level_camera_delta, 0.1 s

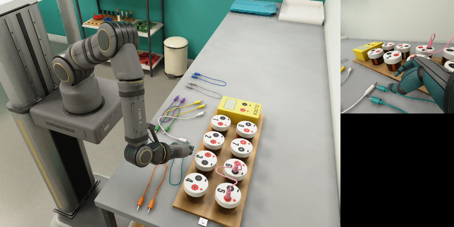R 40 667 638, 15 63 76, 98 0 -20, 13, tips 12 21 105, 13 57 105, 6 37 62. Base. Camera 730, -1 63 78, 100 1 0

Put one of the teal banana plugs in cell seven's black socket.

R503525523500500500501t500500500i499501500m500500500
